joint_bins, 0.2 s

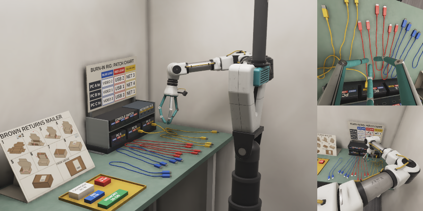R joints 85 63 -92 101 96 -75 -31, 570 -327 127, 1 23 -97, 39 90 22, 16, tips 0 -11 200, 17 10 200, -11 7 199. Torso joints 417. Base. Camera -510 1583 781, 50 -83 -25, -86 -51 0

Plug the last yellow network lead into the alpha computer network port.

126 134 130 139 130 117 69 23 128 128 128 128 128 128 128 128 128 128 128 128 128
